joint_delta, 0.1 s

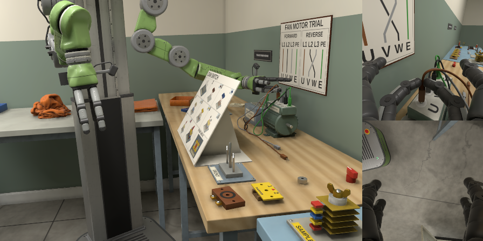R joints 10 -3 74 41 133 137 131, 554 -259 195, 8 6 -100, 98 -20 7, 126, tips 18 -74 147, 18 74 147, -18 74 147, -18 -74 147. L joints 69 -20 73 18 121 -81 4, 467 557 196, 100 3 0, 3 -100 1, 117, tips 18 67 147, 18 -66 146, -18 -8 145, -18 9 145. Torso joints 821. Base. Camera 1324 -475 381, -82 52 -24, 55 84 -4

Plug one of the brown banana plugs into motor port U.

Rr500500500 L500500500500500500500499i500500500m500520490r500480489
